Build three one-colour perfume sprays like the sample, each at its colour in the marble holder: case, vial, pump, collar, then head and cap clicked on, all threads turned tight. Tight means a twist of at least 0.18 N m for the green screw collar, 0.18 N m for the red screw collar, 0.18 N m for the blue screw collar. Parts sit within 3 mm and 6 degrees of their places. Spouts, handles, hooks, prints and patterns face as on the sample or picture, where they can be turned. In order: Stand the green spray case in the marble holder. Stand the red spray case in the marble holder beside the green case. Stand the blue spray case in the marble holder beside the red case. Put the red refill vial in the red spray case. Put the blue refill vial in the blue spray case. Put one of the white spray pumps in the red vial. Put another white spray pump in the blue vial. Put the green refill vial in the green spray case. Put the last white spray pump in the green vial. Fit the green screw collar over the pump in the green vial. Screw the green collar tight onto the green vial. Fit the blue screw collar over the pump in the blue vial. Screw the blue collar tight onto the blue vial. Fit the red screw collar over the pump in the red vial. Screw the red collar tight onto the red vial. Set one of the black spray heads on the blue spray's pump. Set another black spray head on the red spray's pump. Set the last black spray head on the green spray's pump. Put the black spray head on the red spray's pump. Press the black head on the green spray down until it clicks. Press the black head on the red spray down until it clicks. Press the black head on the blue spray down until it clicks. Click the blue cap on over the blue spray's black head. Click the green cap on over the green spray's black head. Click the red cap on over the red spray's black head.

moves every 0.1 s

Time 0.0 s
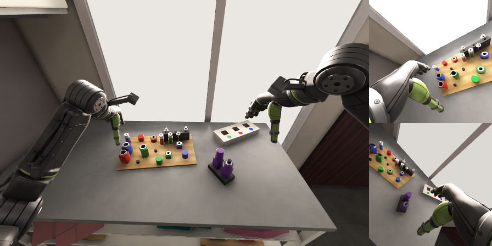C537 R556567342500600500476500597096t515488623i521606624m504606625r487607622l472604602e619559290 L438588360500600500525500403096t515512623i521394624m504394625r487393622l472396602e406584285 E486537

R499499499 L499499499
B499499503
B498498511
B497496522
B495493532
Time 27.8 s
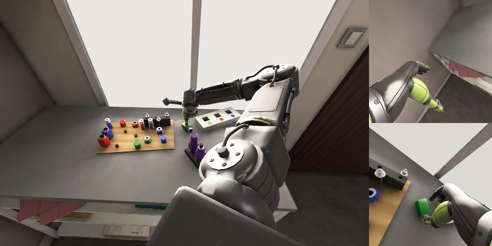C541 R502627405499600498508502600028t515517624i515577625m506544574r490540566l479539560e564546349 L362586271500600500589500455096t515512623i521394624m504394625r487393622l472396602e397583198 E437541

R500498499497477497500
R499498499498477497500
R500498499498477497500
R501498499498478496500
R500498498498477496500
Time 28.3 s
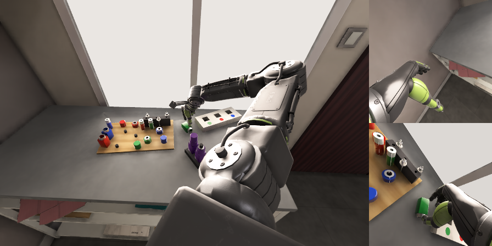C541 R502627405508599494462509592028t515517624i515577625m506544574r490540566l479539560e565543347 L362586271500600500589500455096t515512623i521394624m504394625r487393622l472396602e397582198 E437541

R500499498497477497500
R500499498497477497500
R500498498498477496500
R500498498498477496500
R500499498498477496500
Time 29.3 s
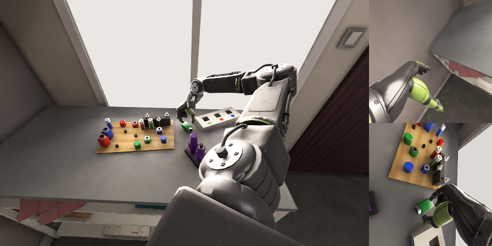C541 R502627405526597499408525529028t515517624i515577625m506544574r490540566l479539560e562547350 L362586271500600500589500455096t515512623i521394624m504394625r487393622l472396602e397582198 E437541

R500499498497477496500
R500498498497477496500
R500498498498476496500
R501498498499477497500
R502498497502479501500
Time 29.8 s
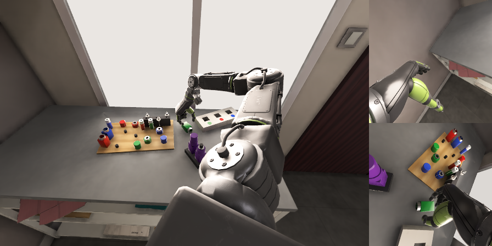C541 R502627404531595508406532486028t515517624i515577625m506544574r490540566l479539560e557551353 L362586271500600500589500455096t515512623i521394624m504394625r487393622l472396602e397582198 E437541

R502499495505481505500
R504499495508487509500
R504498495511492512500e520489487
R504498495512494513500e521492486
R503499495511494514500
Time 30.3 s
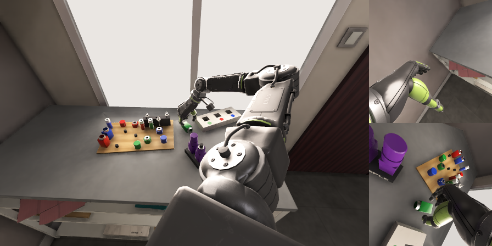C541 R503626403511595530407520468028t515517624i515577625m506544574r490540566l479539560e565547348 L362586271500600500589500455096t515512623i521394624m504394625r487393622l472396602e397582198 E437541

R503499496511493514500
R504500496511492513500
R503499496511491512500
R503499496511490512500
R503499497511490512500e517520486
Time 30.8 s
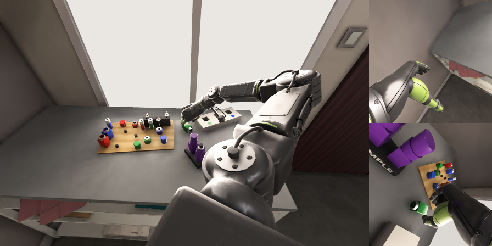C541 R503627403485587546409507458028t515517624i515577625m506544574r490540566l479539560e574548341 L362586271500600500589500455096t515512623i521394624m504394625r487393622l472396602e397583198 E437541

R503500497511489511500e516528485 Le500500501
R503501497511489510500
R503504497509490508500e508529489
R501509498506493505500e503528493
R500513499504496503500e499523497
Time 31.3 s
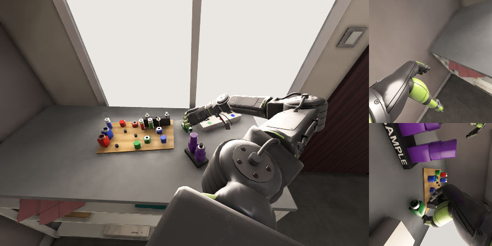C541 R504629402459572556419500442028t515517624i515577625m506544574r490540566l479539560e579563334 L362586271500600500589500455096t515512623i521394624m504394625r487393622l472396602e397582199 E437541

R500509499e498511500
Re499505500
hold
hold
hold
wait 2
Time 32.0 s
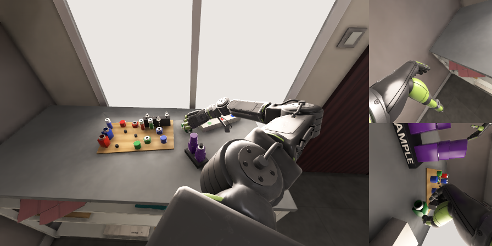C541 R504632402458571557419500441028t515517624i515577625m506544574r490540566l479539560e579566334 L362586271500600500589500455096t515512623i521394624m504394625r487393622l472396602e397583198 E437541

R501503500500499500500
R503509501e497509501
R503511501e497513500
R502511500500499500500e497513499
R501510500e497511499
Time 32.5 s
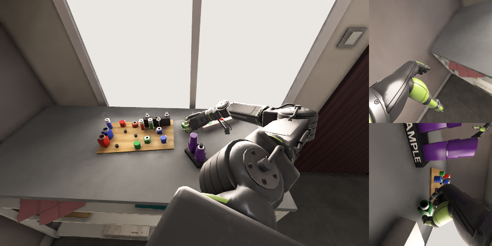C541 R505637403457571556420500440028t515517624i515577625m506544574r490540566l479539560e578571334 L362586271500600500589500455096t515512623i521394624m504394625r487393622l472396602e397582198 E437541

R500508499e497509500
hold
R500500499
hold
hold
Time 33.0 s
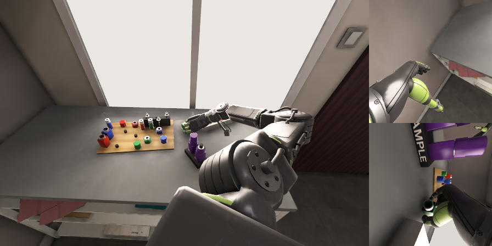C541 R505639403457571556420500439028t515517624i515577625m506544574r490540566l479539560e577573334 L362586271500600500589500455096t515512623i521394624m504394625r487393622l472396602e397583198 E437541

Rt500505500i500495500
hold
Rt500505500i500495500
Rt500504500i500495500
Rt500504500i500495500
Rt500504500i500495500
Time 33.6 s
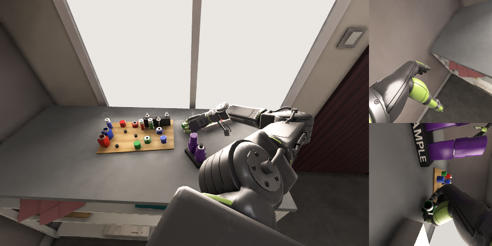C541 R505639403457571556420500439019t515523625i515570626m506544574r490540566l479539560e577573334 L362586271500600500589500455096t515512623i521394624m504394625r487393622l472396602e397583198 E437541

Rt499500500i500499500
Rt500504499i500495499m500500499r500500499l500500499
Rt500505499i500494499m500500497r500500497l500500497
Rt501507499i501493499l501500497
Rm500500497r500500497
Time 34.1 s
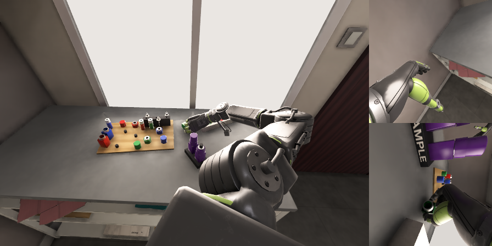C541 R505639403457571556420500439017t515524624i515569626m506544571r490540563l479539557e577573334 L362586271500600500589500455096t515512623i521394624m504394625r487393622l472396602e397583198 E437541

Rm500500497r500500497l501501498
Rm500500497l500501498
R501498498m500500497r500501498
R500494498
R500490499m500500498r500501498l500501499e502501497
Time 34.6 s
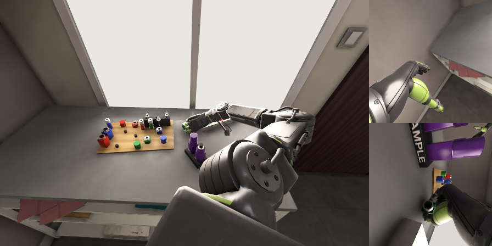C541 R505638403457571556421500439017t515524625i516569626m506544567r490541560l479540555e578573333 L362586271500600500589500455096t515512623i521394624m504394625r487393622l472396602e397583198 E437541

R500487499e502502497
R500486499e503501496
R500486499e503498497
R500488499e502496499
R501492499
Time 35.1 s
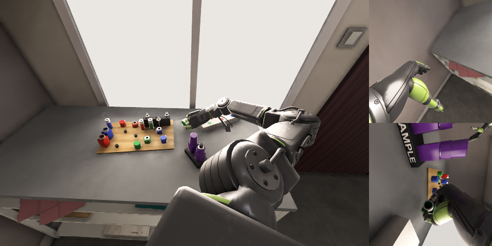C541 R505632403457571556420500439017t515524625i516569626m506544566r490541559l478541554e579572332 L362586271500600500589500455096t515512623i521394624m504394625r487393622l472396602e397582198 E437541

hold
R500498499
hold
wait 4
R500488499500501500500
R501478500498502501500
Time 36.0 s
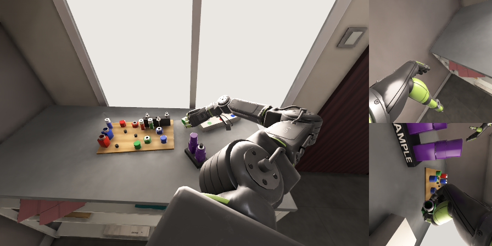C541 R505630403457571556420500440017t515524625i516569626m506544566r490541559l478541554e580571332 L362586271500600500589500455096t515512623i521394624m504394625r487393622l472396602e397582198 E437541

R504474502493506502500
R507476504487512503500
R508483506483515504500
R509491507481517505500
R510495507481517505500
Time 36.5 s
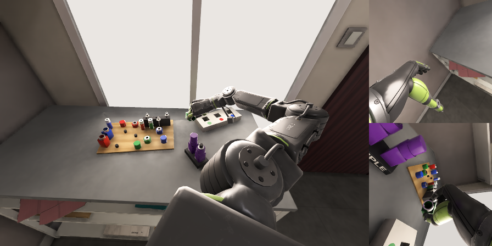C541 R509620406464583543409479465017t515524625i516569626m506544566r490541559l478541554e581567332 L362586271500600500589500455096t515512623i521394624m504394625r487393622l472396602e397582198 E437541

R510495507481517505500
R509495507481517504500
R509495508481517504500e497500504
R510496508481517505500e498503501
R511496507482517505500e498506502
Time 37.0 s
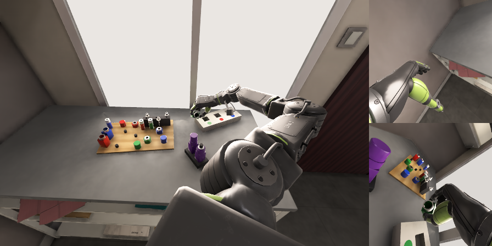C541 R515619410467592521407465506017t515524625i516569626m506544566r490541559l478541554e580565333 L362586271500600500589500455096t515512623i521394624m504394625r487393622l472396602e397582198 E437541

R511496507481518505500e498502503
R511496507481518504500e498501503
R510495507481517504500e497501504
R510495507481517505500e497499504
R510496508481517505500e496501504
